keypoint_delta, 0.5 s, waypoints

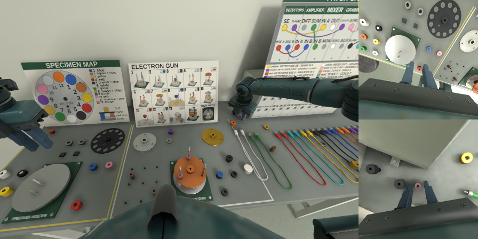R 323 442 507, 26 94 21, 63 0 -77, 29. L -368 274 200, 0 100 0, 97 0 24, 23. Base. Camera 464, 0 68 74, 100 0 0

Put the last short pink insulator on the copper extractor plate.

R500500500519500477482500522
